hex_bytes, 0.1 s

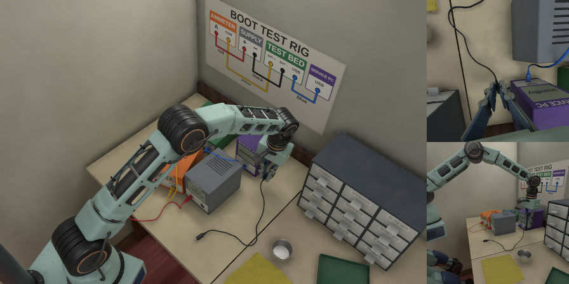R 190 1073 758, -6 100 5, -83 -8 55, 11. Base. Camera 1902, 1 76 64, 100 -1 0

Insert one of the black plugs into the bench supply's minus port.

9168397DC823802830FF2800800800
